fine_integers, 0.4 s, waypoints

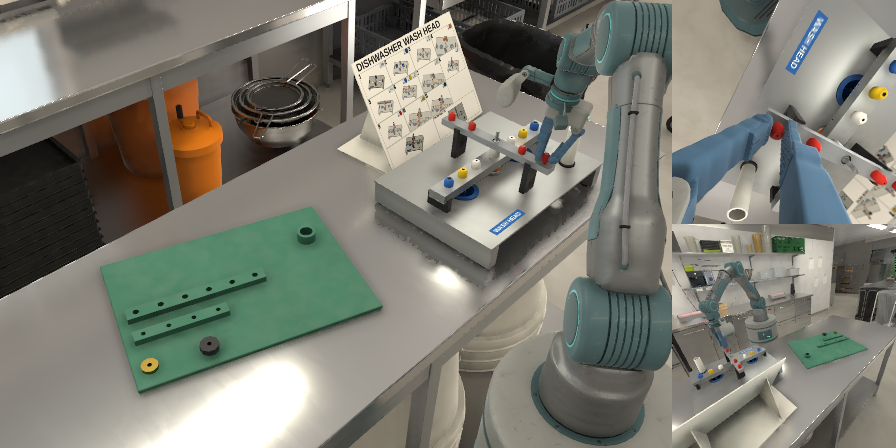R 563 -314 176, 8 6 -99, 83 55 10, 16. Base. Camera -402 640 1041, 69 -32 -64, -42 -91 1
56344,-31354,17600,14542,27297,1458,1584,0,0,0

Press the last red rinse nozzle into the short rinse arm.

56233,-31244,17183,11615,28796,1528,0,-47,93,-2
